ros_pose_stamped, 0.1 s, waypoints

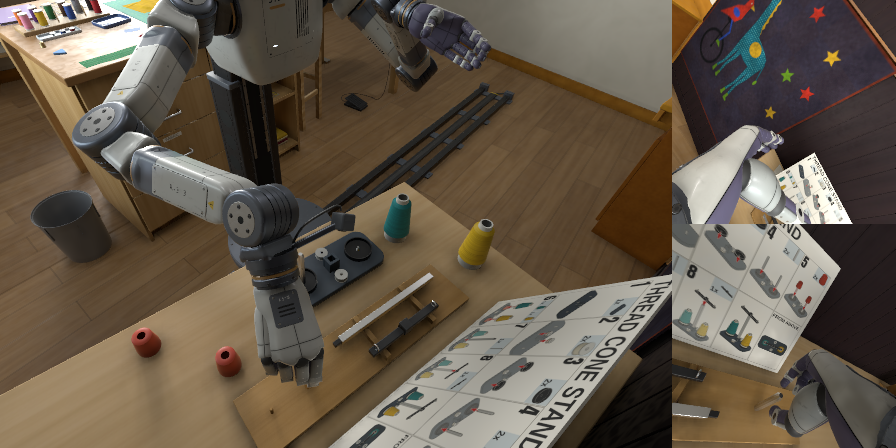R 675 -520 95, 6 -3 -100, 86 -50 7, 17, tips 15 25 124, 15 70 125, 7 43 74, -10 40 66, -21 39 59. L 544 23 348, 62 -78 -2, -76 -61 22, 96, tips 15 12 123, 21 -106 124, 4 -106 125, -13 -107 122, -28 -104 102. Base. Camera 837 -660 601, -44 53 -73, 76 65 2
right_pose: {position: {x: 0.6750, y: -0.5196, z: 0.0945}, orientation: {x: 0.865, y: 0.500, z: 0.018, w: 0.030}}
right_gripper: {position: 0.0170}
right_thumb: {thumb_x: 0.0153, thumb_y: 0.0245, thumb_z: 0.1239}
right_index: {index_x: 0.0151, index_y: 0.0696, index_z: 0.1252}
right_middle: {middle_x: 0.0065, middle_y: 0.0434, middle_z: 0.0739}
right_ring: {ring_x: -0.0100, ring_y: 0.0400, ring_z: 0.0659}
right_little: {little_x: -0.0211, little_y: 0.0387, little_z: 0.0594}
left_pose: {position: {x: 0.5439, y: 0.0228, z: 0.3482}, orientation: {x: 0.674, y: -0.237, z: 0.592, w: 0.372}}
left_gripper: {position: 0.0960}
left_thumb: {thumb_x: 0.0150, thumb_y: 0.0120, thumb_z: 0.1231}
left_index: {index_x: 0.0211, index_y: -0.1056, index_z: 0.1242}
left_middle: {middle_x: 0.0040, middle_y: -0.1062, middle_z: 0.1253}
left_ring: {ring_x: -0.0126, ring_y: -0.1069, ring_z: 0.1215}
left_little: {little_x: -0.0282, little_y: -0.1044, little_z: 0.1022}
base: {forward: 0.0000, left: 0.0000, turn_left: 0.000}

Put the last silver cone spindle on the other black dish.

right_pose: {position: {x: 0.6750, y: -0.5196, z: 0.0855}, orientation: {x: 0.865, y: 0.500, z: 0.018, w: 0.031}}
right_gripper: {position: 0.0157}
right_thumb: {thumb_x: 0.0153, thumb_y: 0.0235, thumb_z: 0.1239}
right_index: {index_x: 0.0149, index_y: 0.0692, index_z: 0.1252}
right_middle: {middle_x: 0.0065, middle_y: 0.0434, middle_z: 0.0740}
right_ring: {ring_x: -0.0101, ring_y: 0.0404, ring_z: 0.0657}
right_little: {little_x: -0.0208, little_y: 0.0389, little_z: 0.0591}
left_pose: {position: {x: 0.5439, y: 0.0228, z: 0.3483}, orientation: {x: 0.674, y: -0.237, z: 0.592, w: 0.372}}
base: {forward: -0.0001, left: 0.0006, turn_left: 0.000}
